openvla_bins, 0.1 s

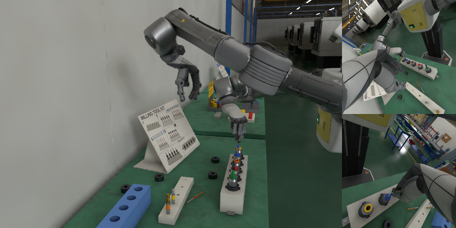R 286 102 1277, 3 97 25, 34 23 -91, 0, tips 17 41 134, 18 59 135, 7 49 68, -11 47 60. L 58 -60 1022, 2 97 25, -72 19 -67, 32, tips 15 -27 134, 26 -75 136, 7 -75 135, -11 -43 71. Base. Camera 627, -2 -97 -25

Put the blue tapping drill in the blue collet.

128 130 128 128 128 128 0 128 128 128 128 128 128 128 128 128 128 128 128 128 128 128 128 128 128 78 128 128 128 128 128 128 128 128 128 128 128 128 128 128 128
